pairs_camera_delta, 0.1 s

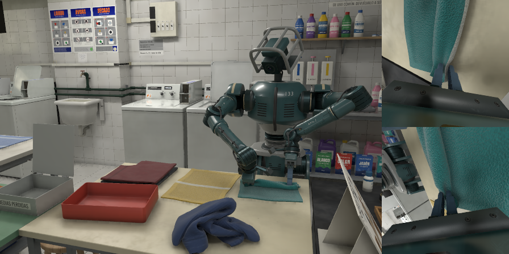R 263 232 1446, 24 57 79, -22 82 -53, 7. L 424 241 1434, -11 98 -18, 28 21 94, 13. Base. Camera 1397, -2 -98 -22

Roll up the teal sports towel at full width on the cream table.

R: position x=+0 y=+0 z=+0 rotation rx=+0.1 ry=+0.0 rz=+0.0 grip=-3 | L: position x=+1 y=+2 z=+1 rotation rx=-0.1 ry=-0.4 rz=-0.6 grip=-4 | base forward=+0 left=+0 turn_left=+0.0
